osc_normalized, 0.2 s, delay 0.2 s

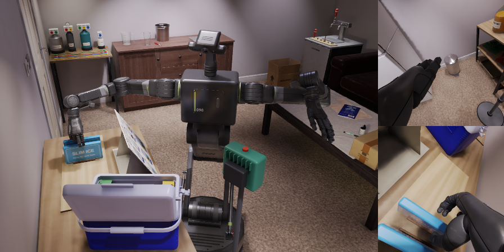R 132 -685 900, -19 -9 -98, 88 43 -21, 46, tips 15 17 124, 23 77 125, 6 78 125, -10 41 66, -22 39 60. L 339 423 1162, 16 -26 -95, -83 -56 1, 29, tips 55 -104 74, 26 -143 97, 4 -153 102, -17 -145 98, -40 -123 85. Base. Camera 1507 93 1817, -86 -12 -49, -13 99 0

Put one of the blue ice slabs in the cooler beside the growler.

[-0.003, 0.004, -0.032, 0.000, 0.000, 0.000, 0.04, 0.000, 0.000, 0.000, 0.000, 0.000, 0.000, 0.000, 0.000, 0.000, 0.000, 0.000, 0.000, 0.000, 0.000, 0.000, 0.000, 0.000, 0.000, 0.000, 0.000, 0.000, 0.38, 0.000, 0.000, 0.000, 0.000, 0.000, 0.000, 0.000, 0.000, 0.000, 0.000, 0.000, 0.000, 0.000, 0.000, 0.000, 0.000, 0.000, 0.000]
